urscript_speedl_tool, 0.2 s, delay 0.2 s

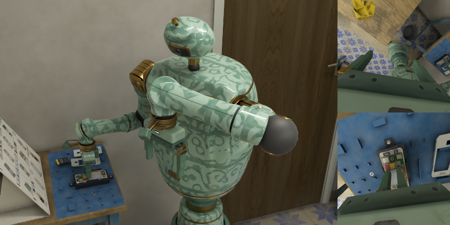R -344 1026 1460, -6 100 -2, -30 0 96, 16. L -15 639 952, 0 100 0, -69 0 72, 110. Base. Camera 1074, 0 45 89, 100 1 0

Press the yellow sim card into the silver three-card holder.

speedl(in_tool([0.003, -0.001, 0.003, 0.00, -0.03, -0.01]), a=5) # right
rq_move(217) # right
speedl(in_tool([0.000, 0.000, 0.000, 0.00, 0.00, 0.00]), a=5) # left
rq_move(0) # left
set_base([0.000, 0.000, 0.00])
